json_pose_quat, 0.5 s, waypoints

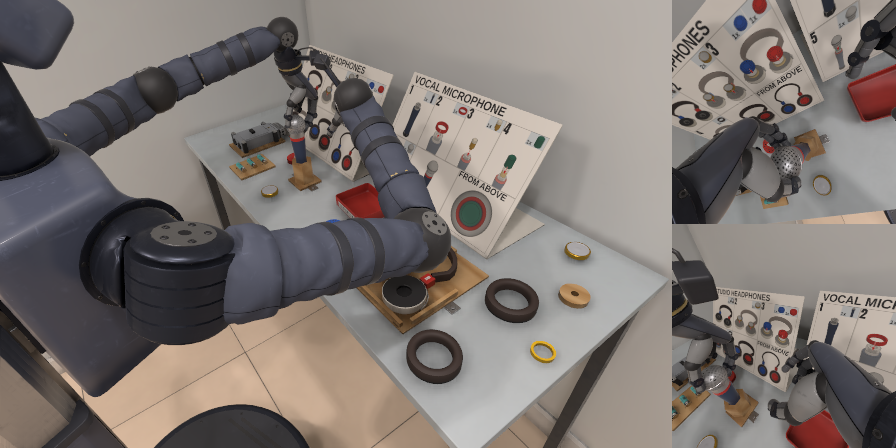R 659 3 208, 8 66 -74, 99 -12 0, 29, tips 15 16 124, 15 78 126, 6 44 74, -10 40 66, -22 39 60. L 672 153 179, -45 13 -88, -88 10 46, 43, tips 16 -15 124, 24 -72 125, 6 -74 125, -10 -40 59, -21 -39 53. Base. Camera -62 -545 637, 60 50 -62, 58 -81 -9
{"right": {"position": [0.659, 0.003, 0.208], "rotation": [0.238, -0.699, -0.619, -0.268], "gripper": 0.029, "thumb": [0.015, 0.016, 0.124], "index": [0.015, 0.078, 0.126], "middle": [0.006, 0.044, 0.074], "ring": [-0.010, 0.040, 0.066], "little": [-0.022, 0.039, 0.060]}, "left": {"position": [0.672, 0.153, 0.179], "rotation": [0.129, 0.640, -0.730, -0.202], "gripper": 0.043, "thumb": [0.016, -0.015, 0.124], "index": [0.024, -0.072, 0.125], "middle": [0.006, -0.074, 0.125], "ring": [-0.010, -0.040, 0.059], "little": [-0.021, -0.039, 0.053]}, "base": [0.000, 0.000, 0.000]}

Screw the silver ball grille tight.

{"right": {"thumb": [0.016, 0.016, 0.124], "little": [-0.022, 0.039, 0.059]}, "left": {"position": [0.670, 0.152, 0.179], "rotation": [0.001, 0.150, -0.959, -0.242], "gripper": 0.028, "thumb": [0.015, -0.037, 0.120], "index": [0.023, -0.062, 0.123], "middle": [0.006, -0.063, 0.122], "ring": [-0.009, -0.041, 0.056], "little": [-0.021, -0.041, 0.052]}}
